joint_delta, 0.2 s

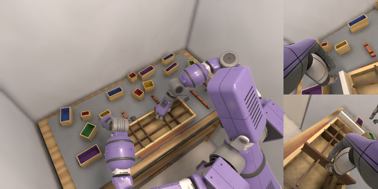R joints 137 29 -117 104 119 -38 -31, 458 16 104, 0 -6 -100, 1 100 -6, 1, tips 16 41 123, 21 58 123, 4 55 121, -10 40 67. L joints 128 66 -92 104 72 -66 41, 572 299 185, -1 0 -100, -100 0 1, 14, tips 14 -28 124, 21 -56 125, 4 -57 126, -10 -40 66. Torso joints 388. Base. Camera 147 492 1104, 42 -40 -81, -69 -72 0

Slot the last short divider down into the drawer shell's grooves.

R507494488507486514524499t501514494i500494498m501495497r500500500 L500500500500500501499501t500500501i500500500m500500499r500501500 B500500500
